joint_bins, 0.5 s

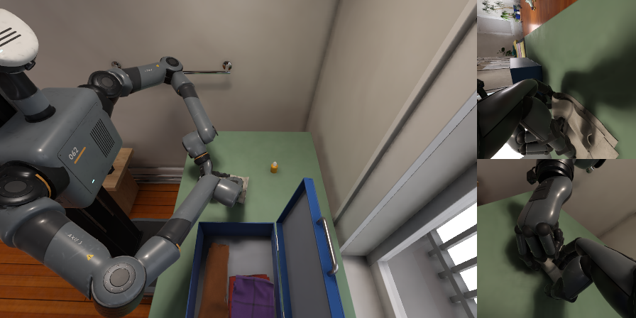R joints 66 44 -80 102 86 -40 -19, 516 37 30, 0 1 -100, 9 100 1, 41, tips 17 18 124, 26 76 125, 6 76 125, -15 75 121. L joints 49 69 -72 117 -130 23 133, 484 69 36, 75 -2 -66, 19 97 18, 59, tips 17 12 122, 27 -82 125, 6 -44 75, -13 -40 67. Torso joints 619. Base. Camera 585 -450 825, -5 65 -76, 100 5 -2

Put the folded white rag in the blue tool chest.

125 125 127 124 127 130 126 109 128 128 128 128 128 128 128 128 128 128 128 128 128 128 128 128 128 128 128 157 128 128 128 128 128 128 128 128 128 128 128 128 128 128 128 128
